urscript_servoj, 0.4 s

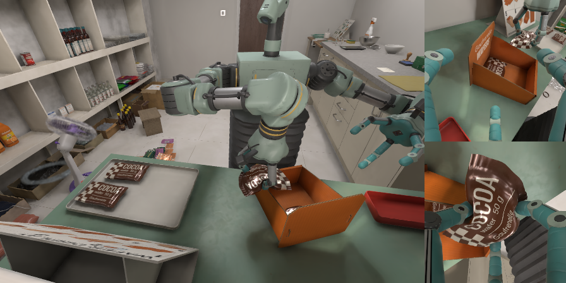R joints 98 21 -82 84 -128 135 5, 506 -98 145, -15 -3 -99, -97 -17 15, 60, tips 0 -38 147, 33 19 146, -33 19 147. L joints 43 64 -26 122 -93 57 -81, 487 187 205, 46 -82 -34, -55 -56 62, 119, tips 0 68 147, 59 -34 147, -58 -34 147. Torso joints 268. Base. Camera 910 -205 527, -82 -5 -56, -4 100 -3
servoj([1.7077, 0.3708, -1.4389, 1.4599, -2.2257, 2.3609, 0.0818]) # right
rq_move(147) # right
set_thumb([0.000, -0.038, 0.147]) # right
set_index([0.033, 0.019, 0.146]) # right
set_middle([-0.033, 0.019, 0.147]) # right
servoj([0.7559, 1.1142, -0.4570, 2.1332, -1.6198, 0.9861, -1.4221]) # left
rq_move(41) # left
set_thumb([0.000, 0.068, 0.147]) # left
set_index([0.059, -0.034, 0.147]) # left
set_middle([-0.058, -0.034, 0.147]) # left
set_torso([0.268])
set_base([0.000, 0.000, 0.0000])

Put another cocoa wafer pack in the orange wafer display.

servoj([1.6402, 0.1549, -1.4252, 1.4095, -2.2247, 2.3078, 0.1906]) # right
rq_move(153) # right
set_thumb([0.000, -0.036, 0.146]) # right
set_index([0.032, 0.018, 0.146]) # right
set_middle([-0.030, 0.018, 0.146]) # right
servoj([0.7594, 1.1128, -0.4593, 2.1340, -1.6234, 0.9878, -1.4189]) # left
set_thumb([0.000, 0.068, 0.146]) # left
set_index([0.058, -0.034, 0.147]) # left
set_base([0.000, 0.000, 0.0002])
